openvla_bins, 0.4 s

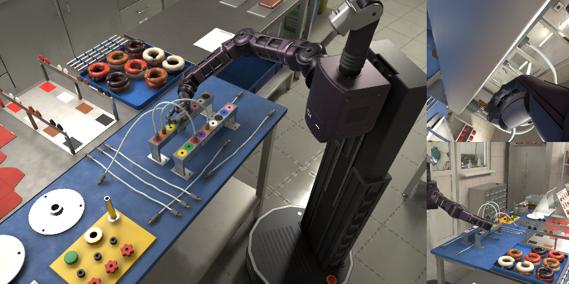R -156 -86 1358, -75 57 -35, 65 51 -56, 11, tips 13 28 104, 20 50 105, 5 52 104, -8 36 47, -18 35 43. Base. Camera 1077, 0 -68 -73

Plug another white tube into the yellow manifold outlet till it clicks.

128 129 131 133 132 124 0 128 128 128 128 128 128 128 128 128 128 128 128 128 128 128 128 128 128
